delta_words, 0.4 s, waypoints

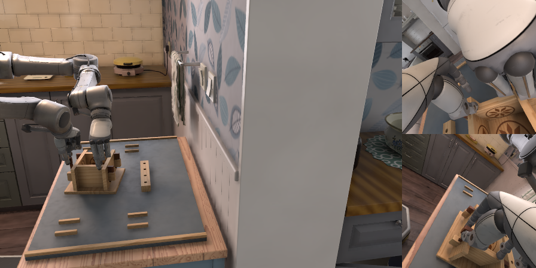R -444 519 1078, -3 100 7, -3 -8 100, 0, tips 17 39 133, 17 61 135, 7 48 68, -11 47 60. L -336 525 1059, 2 99 -10, -22 10 97, 13, tips 15 -30 134, 16 -71 136, 7 -47 80, -11 -43 71. Base. Camera 1467, 0 37 93, 100 0 0

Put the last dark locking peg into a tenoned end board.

R right 2 down 8 near 1 tipaway 0t504530487i506472485m500499500r500499500 L down 6 tipaway 0 open 2t499501500i500500500m500500500r500500500 B500500500
